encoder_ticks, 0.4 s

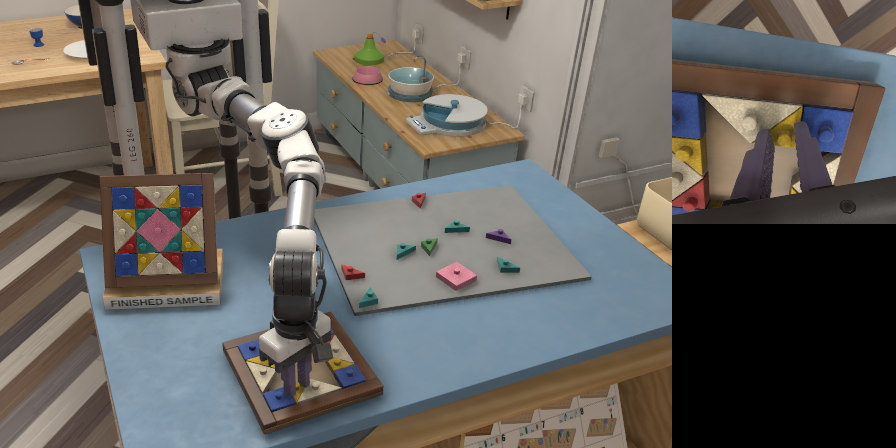R joints -18 95 107 44 74 83 -46, 932 -41 39, 0 0 -100, 37 -93 0, 20. Torso joints 676. Base. Camera 1786 -343 936, -77 33 -54, 39 92 1
1847,3135,3266,2551,2889,2987,1524,20,676,0,0,2048

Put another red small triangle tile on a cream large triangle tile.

1759,3184,3251,2686,2878,2993,1482,20,676,0,0,2048
